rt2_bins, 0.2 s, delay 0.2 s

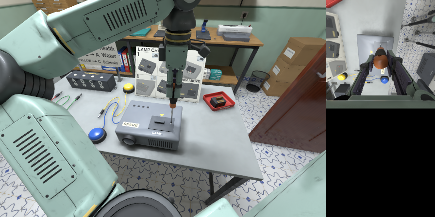R 522 -226 288, 0 0 -100, -84 54 0, 32. Base. Head -27 45. Camera 229 -37 541, 63 -32 -71, -45 -89 0

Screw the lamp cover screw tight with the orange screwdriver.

0 128 127 129 128 129 219 254 128 128 128 128 128
